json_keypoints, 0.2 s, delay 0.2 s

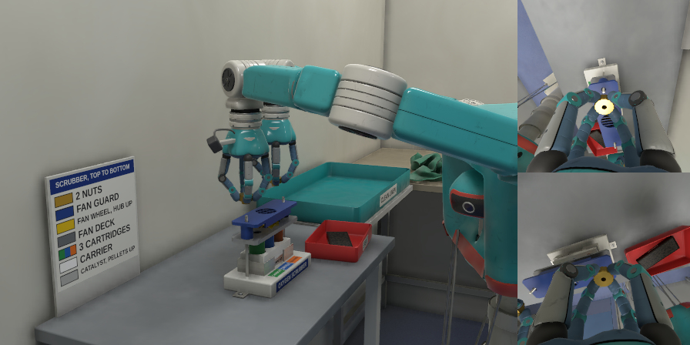R 502 -77 990, 0 0 -100, -100 -8 0, 19, tips 0 -17 122, 16 0 123, 0 16 122, -16 0 123. L 550 85 991, 0 0 -100, 98 21 0, 19, tips 0 16 123, 16 0 123, 0 -16 123, -17 0 122. Base. Camera 446 1161 1251, 7 -98 -20, -100 -7 -1
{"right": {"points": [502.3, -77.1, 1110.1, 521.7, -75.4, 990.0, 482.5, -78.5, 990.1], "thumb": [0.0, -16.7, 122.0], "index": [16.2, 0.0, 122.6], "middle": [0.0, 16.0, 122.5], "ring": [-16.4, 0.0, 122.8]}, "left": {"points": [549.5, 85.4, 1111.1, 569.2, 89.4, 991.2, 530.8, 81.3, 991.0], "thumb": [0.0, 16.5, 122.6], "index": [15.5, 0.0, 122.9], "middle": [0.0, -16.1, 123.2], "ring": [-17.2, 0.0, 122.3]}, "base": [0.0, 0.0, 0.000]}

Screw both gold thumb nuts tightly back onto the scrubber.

{"right": {"points": [485.1, -69.1, 1109.4, 496.9, -66.5, 989.4, 472.8, -71.6, 989.4], "thumb": [0.0, 4.4, 108.7], "index": [-16.9, 0.0, 99.0], "middle": [0.0, -16.1, 98.8], "ring": [16.8, 0.0, 98.2]}, "left": {"points": [549.9, 84.9, 1111.0, 562.2, 87.3, 991.1, 538.3, 81.9, 991.0], "thumb": [0.0, -7.4, 107.6], "index": [-17.4, 0.0, 99.0], "middle": [0.0, 17.8, 98.3], "ring": [13.8, 0.0, 100.3]}, "base": [-0.1, 0.0, 0.000]}
